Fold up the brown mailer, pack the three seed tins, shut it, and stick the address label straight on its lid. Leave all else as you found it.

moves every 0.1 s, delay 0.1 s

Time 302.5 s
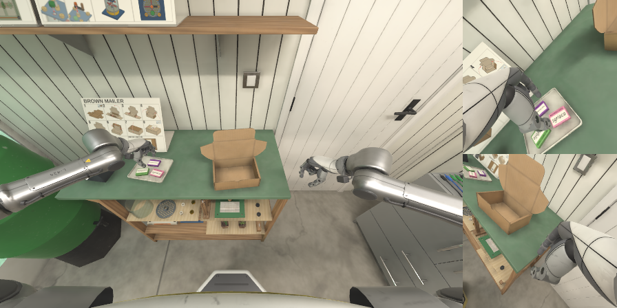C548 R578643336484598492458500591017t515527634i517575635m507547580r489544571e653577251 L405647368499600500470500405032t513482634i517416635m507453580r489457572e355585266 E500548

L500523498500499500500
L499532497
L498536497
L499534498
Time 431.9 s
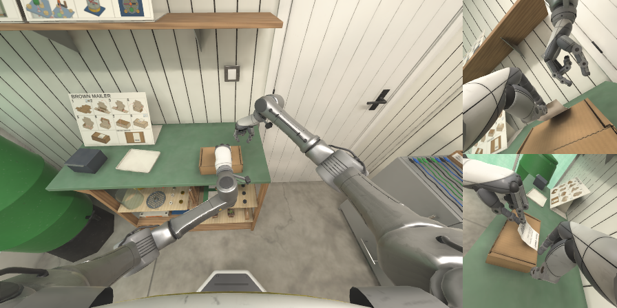C548 R516643395500600500402500519018t515527635i516575635m507547580r489544571e583602317 L493644376489565576510576436000t517458634i518446635m507451568r489453560e430644273 E500548

R482504497500498500500 L500505495t495486495
R477506497500498500500 L500508495t495486495
R475507497500498500500 L500510495t495486495
R475506497501498500500 L500511495t495487495
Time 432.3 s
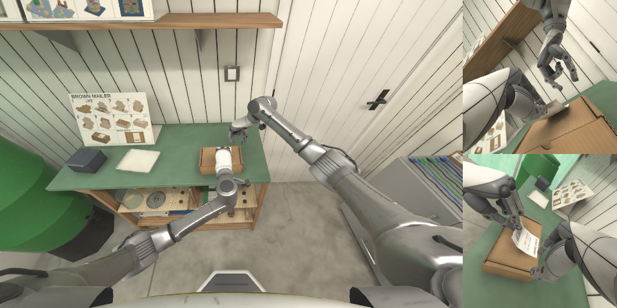C548 R507646394500600499401500516018t515527635i516575635m507547580r489544571e576602318 L494648375489564576510576436000t517457634i518446635m507451568r489453560e429644271 E500548

R475506497501498500500 L500512496t495487495
R475506496500498500500 L500512496t495487495e497499501
R477506496500498500500 L500511496t495487495
R479506497 L500506497t495487495
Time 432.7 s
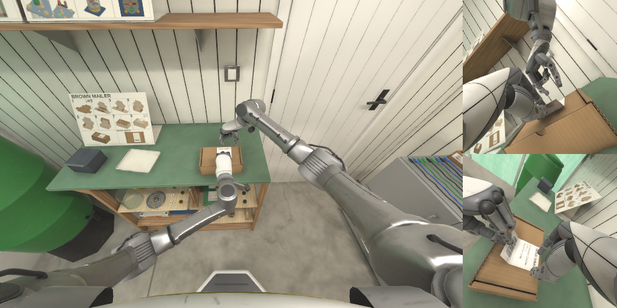C548 R496649393500600499401500513018t515527635i516575635m507547580r489544571e568602319 L494653373489564576510577436000t517457633i518446635m507451568r489453560e429645270 E500548

R482504497501499500500 L500502498t495487495
R491502498501499500500 Lt495487495
R497500498 Lt495487495
R500499499 Lt495487495
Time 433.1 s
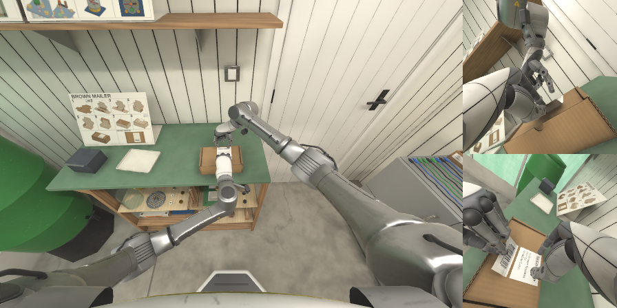C548 R491650393500600500401500512018t515527635i516575635m507547580r489544571e564602320 L494654373489564576510576436000t517458634i518446635m507451568r489453560e429645270 E500548

Lt495487495
R500500499 Lt495486495
R500505498 Lt495486495
R501510497 Lt495487495
R501512497 Lt495487495
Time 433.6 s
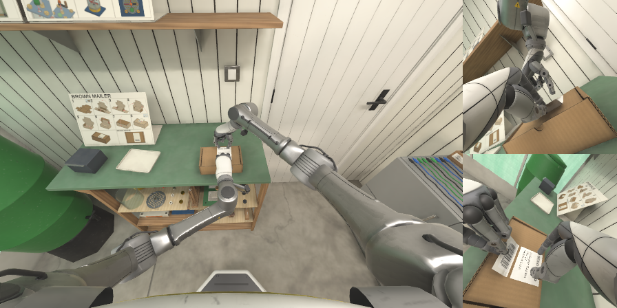C548 R491653393500600500401500512018t515527635i516575635m507547580r489544571e564603319 L494654373489564576510576436000t517458634i518446635m507451568r489453560e429645270 E500548

R500512497 Lt495486495
R500512497 Lt495486495
R500511498 Lt495486495
R501508498 Lt495486495
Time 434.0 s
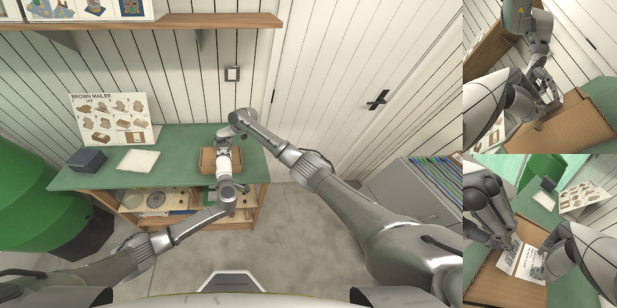C548 R491657392500600500401500512018t515526635i516574635m507547580r489544571e562605319 L494654373489564576510576436000t517458634i518446635m507451568r489453560e429645270 E500548

Lt495486494
Lt495486494
Lt495486495
Rt500501500 L500499500t497490497i502509497
Ri500501501 L500498500t499496499i501503499
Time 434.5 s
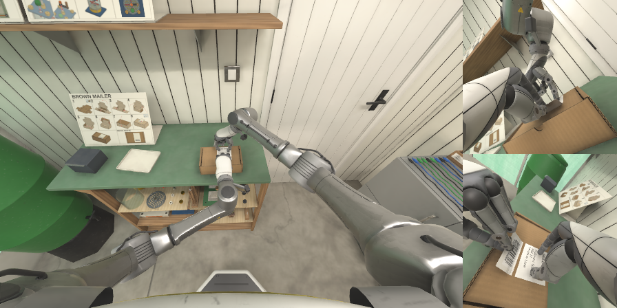C548 R491657393500600501401500512018t515526634i516574635m507547580r489544571e562604319 L494654374489564576510577436000t517458634i518446635m507451568r489453560e429645271 E500548

Rt500501499 L500498500t500501500i500500499
L500497500i499499500
L500497499t500500499i499498500
L500496492t500499499i499496500
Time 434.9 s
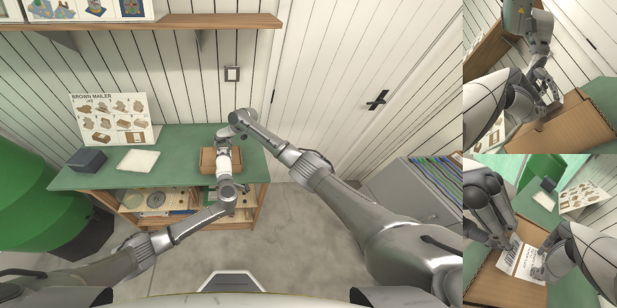C548 R491657393499600501401499512017t515527634i517573635m507547580r489544571e562605319 L494653374489564576510576436000t517461634i518447635m507451568r489453560e429645271 E500548

L501496485t500501499i499493500
Ri499503501 L502494481t499504499i498486500m500501503r500502503
Rt500500501i498505501 L502494479t499508499i498483500m500500506r500503506
Rt500499501 L500494479499501499500t499508499r500502508
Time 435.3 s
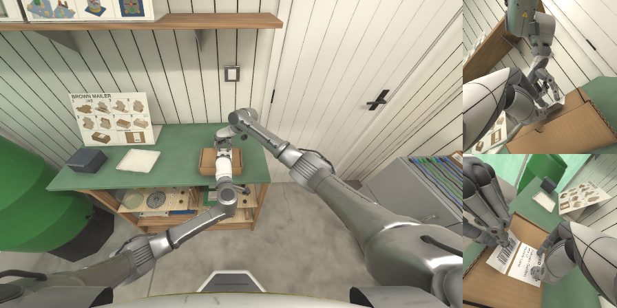C548 R491657392499600500401499512014t515528633i518570635m507547580r489544571e563605318 L494653369489564576510577436007t515468635i517439634m507452570r489455562e428646266 E500548

Ri497508501 L496494481497502498500t499505499m500500505r500501506
Ri497508501 L485496489494505496500t500501500r500501505
Rt499496501 L476496495490507494500t500498500m500500502e467496492
Ri498508501 L472495497488508492500t501496501m500500502r500500502e462492494
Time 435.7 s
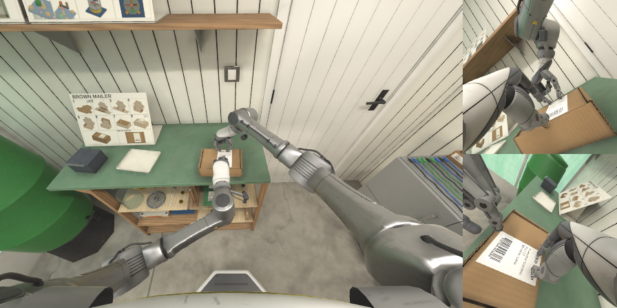C548 R491657393499600500401499511014t515529634i516572635m507547580r489544571e562605319 L489651363496570571509571431017t515473634i516429635m507452576r489457570e419646262 E500548

Rt499495501i498509502 L471495497488509492500m500500502e460490494
L471495497488509492500m500500502e460487496
Rt499494501i498510502 L472495499488508492500m500500502e460483501
L476496505487507492500
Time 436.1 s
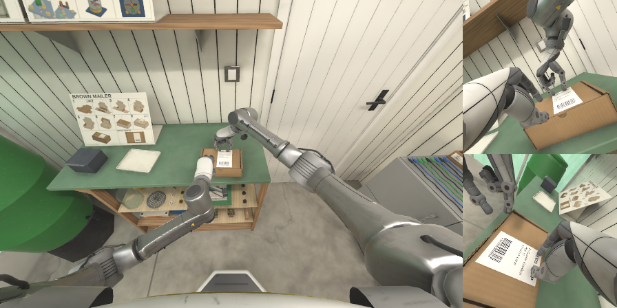C548 R491657393500600500401500512014t515529634i516571635m507547580r489544571e563605319 L478649361514581557507556418013t515470634i516429635m507452578r489457571e401640260 E500548

Ri498511501 L479498512485505492500
Rt499494501i498512501 L483500517484503493500m500501501
Ri498513502 L485500521484502493500
Rt499493502 L486500523484501493500m500500501
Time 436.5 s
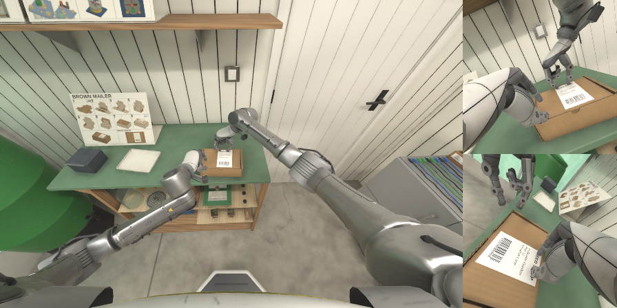C548 R491657393500600500401500512015t515529634i516573635m507547580r489544571e563605319 L470649366528589536506535407013t515470634i516429635m507453580r489456571e391631269 E500548

Ri499512502 L487501523484501494500
Rt499493501i499513501 L487502523483501494500
L487502522484501494500
Rt499492501 L488504519486501495500e492476524
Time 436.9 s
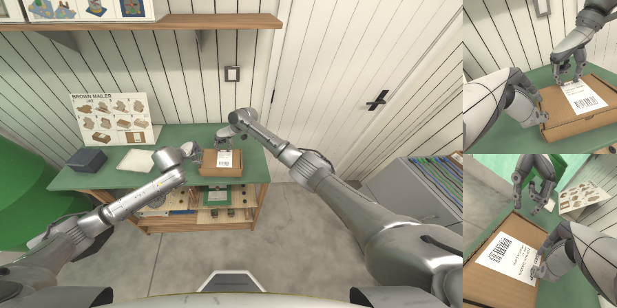C548 R491657393500600500401500512017t515528634i516575636m507547580r489544571e563605319 L464650375538592512507510401013t515470634i516429635m507453580r489456571e386621281 E500548

L491508515489501496500e495482518
Ri498509501 L495512508494501498500
L498515503498500499500
Rt499493500i499506501 L500515501
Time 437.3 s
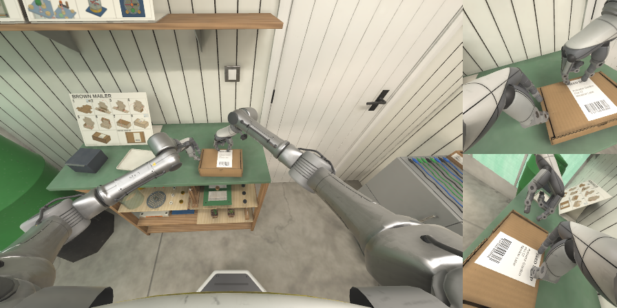C548 R491657393500600500401500512020t515527635i516580636m507547580r489544571e563604319 L461655379542591499505497400013t515470634i516429635m507453580r489456571e385617285 E500548

Ri499503501 L501514500
Ri499502501 L501510499
hold
Rt500498500i500499500
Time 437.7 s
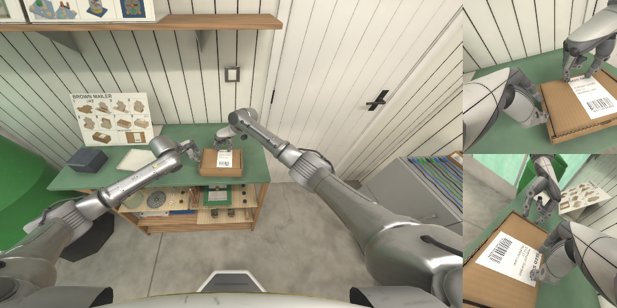C548 R491657393499600501401499512025t514522634i515580637m507547580r489544571e563605320 L461657380543590500506497400013t515470634i516429635m507453580r489456571e386618285 E500548

Rt500499501
Rt500501501i501498500
R505508497499504499500i501497499 L501510499
R507508493499508499500t500502500i501495499
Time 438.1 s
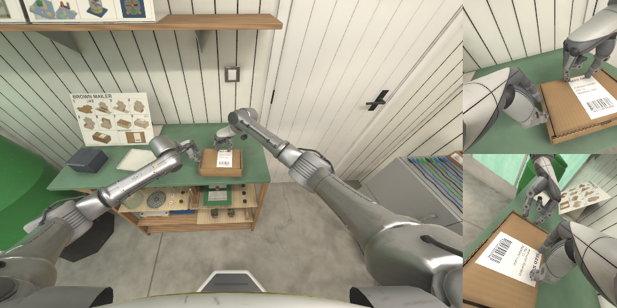C548 R492657393500600501401500514024t514523635i516580636m507547580r489544571e564605319 L461657380543590499506497400013t515470634i516429635m507453580r489456571e386617285 E500548

R506508489499506500500t500502500i500494499
R504508485t500505499i501491499
R503508483t501510498i503485498m500500497r500500497e512510492 Li499499501
R502508483499500499500t501515496i503483496m500500496 Lt500499500
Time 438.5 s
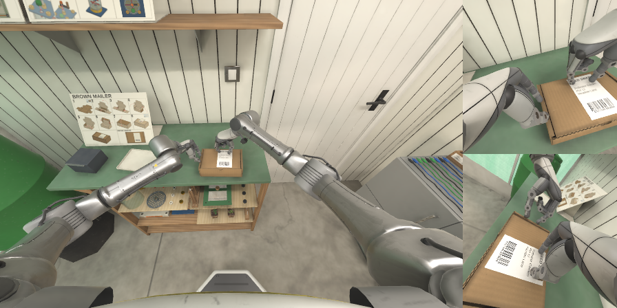C548 R492657388499600501402499520015t515529634i516575635m507547579r489544570e569610315 L461657380543590499506496400013t515470634i517430635m507453580r489456571e386617285 E500548

R502507485t500512497r500500497
R501506486t499503499i500495499m500500497r500500497
R501504491t498495502i499503502m500500497r500500497
Rt498492502i499507502m500500497r500500497
